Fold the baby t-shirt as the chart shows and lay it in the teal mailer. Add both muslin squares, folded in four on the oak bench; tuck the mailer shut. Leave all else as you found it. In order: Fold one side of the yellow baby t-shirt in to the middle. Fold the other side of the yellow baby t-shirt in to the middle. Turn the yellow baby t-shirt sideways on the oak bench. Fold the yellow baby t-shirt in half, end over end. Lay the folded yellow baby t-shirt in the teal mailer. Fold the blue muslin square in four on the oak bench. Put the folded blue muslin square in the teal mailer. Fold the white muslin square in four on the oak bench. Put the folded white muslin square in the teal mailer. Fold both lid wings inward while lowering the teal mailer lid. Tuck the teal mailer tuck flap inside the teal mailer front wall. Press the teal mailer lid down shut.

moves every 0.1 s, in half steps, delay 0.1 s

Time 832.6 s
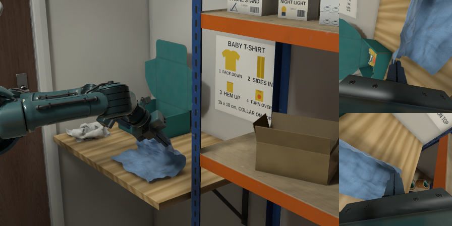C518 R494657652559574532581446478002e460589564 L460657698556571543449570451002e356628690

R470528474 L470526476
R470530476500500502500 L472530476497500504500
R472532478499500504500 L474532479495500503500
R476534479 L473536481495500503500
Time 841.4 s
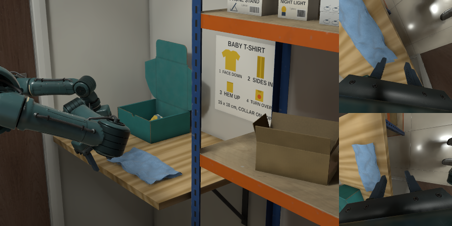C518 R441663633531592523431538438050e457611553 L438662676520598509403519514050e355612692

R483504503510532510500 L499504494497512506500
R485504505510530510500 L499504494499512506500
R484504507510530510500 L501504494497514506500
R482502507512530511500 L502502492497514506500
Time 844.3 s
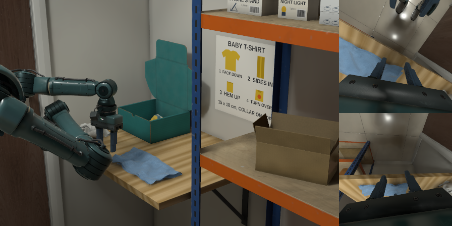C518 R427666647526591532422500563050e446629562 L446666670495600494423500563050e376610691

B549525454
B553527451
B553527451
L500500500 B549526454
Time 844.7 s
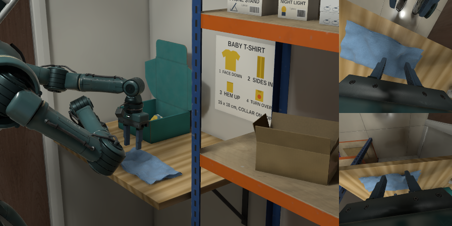C518 R452667657530591527434500575050e455629570 L474667677494600495434500575050e404610707

B542522460
B532517469
B521511480
B508504491
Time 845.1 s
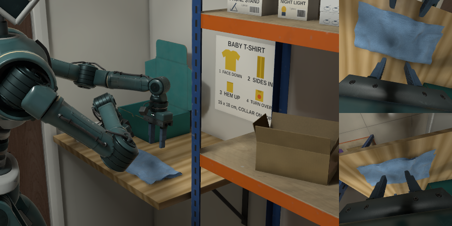C518 R464667661532591525440500580050e461629574 L488667679493600495440500580050e424610715

hold
hold
hold
hold
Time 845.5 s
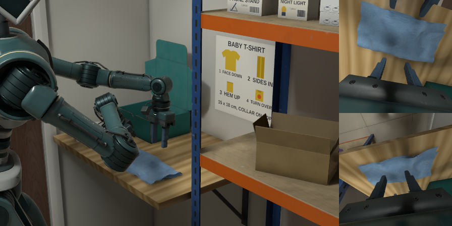C518 R464666660532591525440500580050e461629574 L488666678494600495441500580050e425610715

hold
hold
R500502500 L500504500
R502518502 L494520497
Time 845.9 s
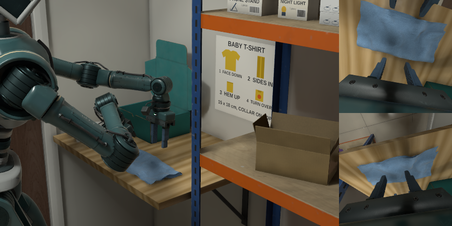C518 R464667660532591525440500580050e461629574 L488667678494600495440500580050e425610715

R501536504 L489538494
R501544506 L487546493
R501544506 L489546494
R503544507 L489546492
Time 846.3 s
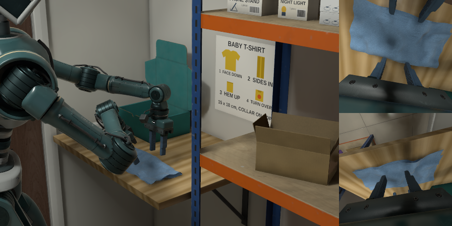C518 R464675661532591525440500580050e459631574 L486676677493600495440500580050e423614714

R501540504 L489542492500498502500
R502526502 L493528497
R502512502 L498512500
R502506502 L500506500
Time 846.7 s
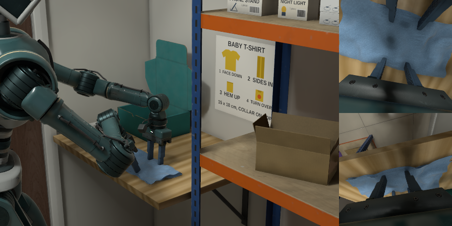C518 R465681662532591525440500580050e458633574 L484682676493600495440500580050e422617713

R502506502 L500508500
R502506502 L500508500
R502508500 L498508500
hold
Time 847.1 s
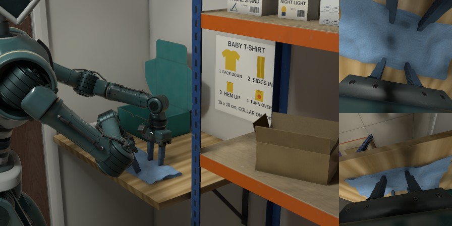C518 R465682663533591525440500580050e458633574 L484682676493600495440500580050e422617713

hold
hold
R502508500498500500493 L498508500498500500493
hold
R500506498498500500493
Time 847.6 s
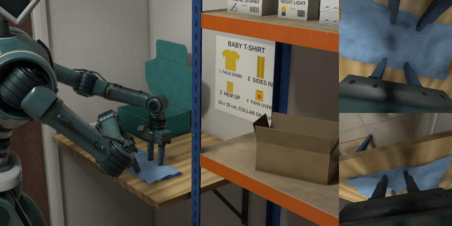C518 R465682663533591525440500580043e458633575 L484682676494600495440500580043e422617713

L500506500500500502493
R502508498500500502493
L500506500498500500493
R501508496498500500493
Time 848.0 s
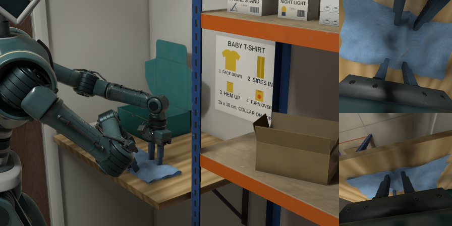C518 R465682663532591525440499580030e458633574 L484682676493600495440500580030e422617713

L498508500500500502493
R500510498500500502493
L498506502500500500493
R500508498498500502493
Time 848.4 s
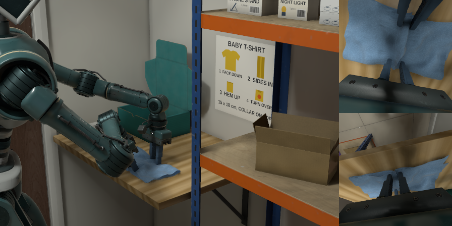C518 R465681663533591525440499580017e458633574 L484682675494600495440500580017e422617713

L500508502500500502493
R498510500500500502496 L500508502
L498508502500500502497
R498508500500500502497
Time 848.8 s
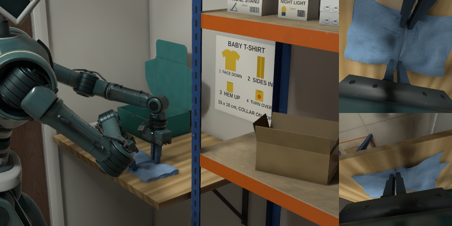C518 R465681663533591525440500580006e458633574 L484682675493600495440500580005e422617713

L498506502500500500497
hold
L499508504
hold
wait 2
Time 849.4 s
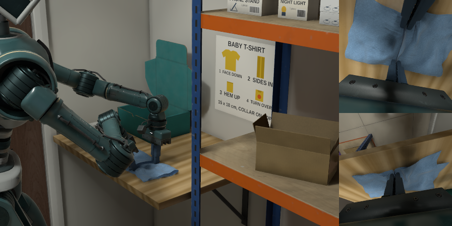C518 R465681663533591525440500580003e458633574 L484682675494600495440501580002e422617713

hold
R498510500
hold
hold
L499506504
hold
R498508498 L499508504
hold
hold
R498510498
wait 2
R501494496498500502500 L497486506502498502500
R501474496496500501500 L497464507501498504500
R500448498 L501442504
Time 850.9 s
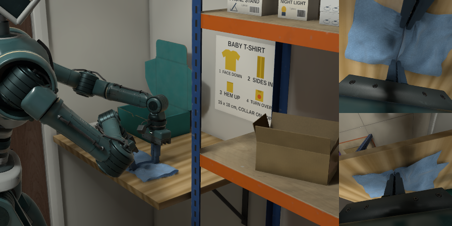C518 R466680662532591525440500580003e459632574 L484680676493600495440500580002e422616714

R500432498 L502430502
R500432498500498502500 L502430502500498500500
R500440500 L502436502
R498450500500498500500 L502446502500496500500
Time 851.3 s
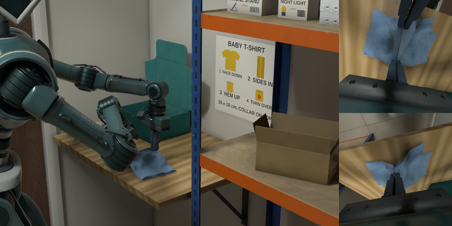C518 R466666662532592524439500579003e462628576 L484667676492600495439499579002e423611717

R498458500500496500500e519472506 L499454504500494498500
R498462498498492500500e528460501 L497460507498490498500
R496466497496486499500e524464501 L492462511498486498500
R494468497496482499500 L488464512498482498500
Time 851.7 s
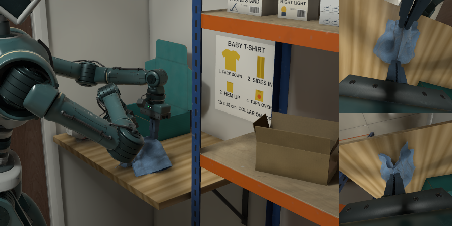C518 R466657662531591525435501576003e467621576 L483657677493600493435501576002e422608720

R494470497496480497500 L485466513498478498500
R494472497496478497500 L483470515497474495500
R494476499496476497500 L480472517497470495500
R494482499496474497500 L480478517497470495500
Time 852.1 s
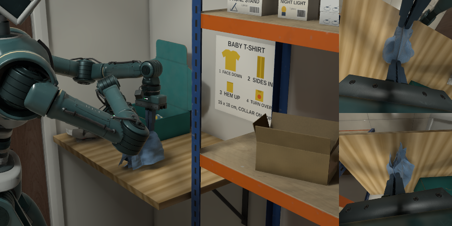C518 R465651661529592528424504565003e469617575 L479651679497599490423504564002e418608726

R494486499497474495500 L479484514497472495500
R496492499497476495500 L479490514499474496500
R496496499496478497500 L481494515499474496500
R496500499496480497500 L481498515499474496500
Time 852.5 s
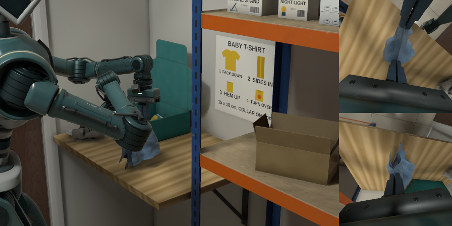C518 R463648662526591532413508548003e471614574 L474648682503599488411508545002e412609730

R496500501498480498500 L481498515499476496500
R494502501498480498500 L479498514501476496500
R494502501496480497500 L479500512501476496500
R496502501497478495500 L479498512499476496500
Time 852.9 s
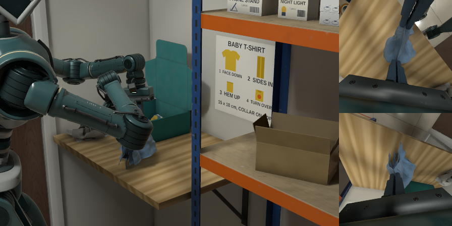C518 R462648662524591534407510536003e472613573 L470647684508599488405511531002e406611734

R497502504499478496500 L479498512499476496500
R495502503498480498500 L477500512501476496500e474496517
R495500503498480498500 L477500512501476496500
R497500506500478498500 L477500512501476496500
